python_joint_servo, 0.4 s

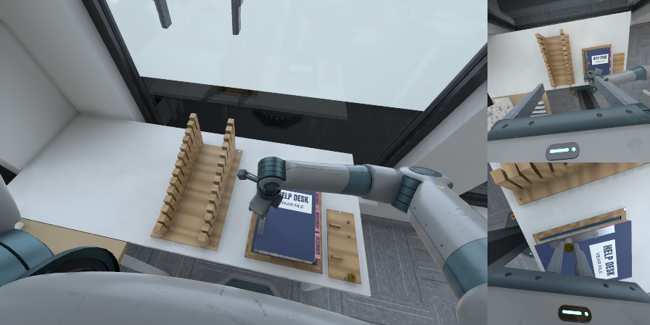R joints 57 17 -93 114 56 -91 -149, 411 2 121, 0 0 -100, 91 -41 0, 22. L joints 132 35 -104 98 125 -97 61, 538 183 656, 0 0 -100, 0 -100 0, 128. Torso joints 871. Base. Head 12 54. Camera 127 16 817, 57 12 -82, 20 -98 0
right.servo_j([1.001, 0.304, -1.621, 1.991, 0.984, -1.594, -2.597])
right.gripper.move(0.022)
left.servo_j([2.304, 0.614, -1.807, 1.717, 2.181, -1.689, 1.070])
left.gripper.move(0.128)
torso.move(0.871)
base.move(0.000, 0.000, 0.000)
head.move(0.202, 0.951)

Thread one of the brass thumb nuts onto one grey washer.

right.servo_j([0.963, 0.305, -1.635, 1.951, 0.938, -1.563, -2.625])
right.gripper.move(0.000)
left.servo_j([2.303, 0.615, -1.808, 1.719, 2.180, -1.687, 1.070])
torso.move(0.872)
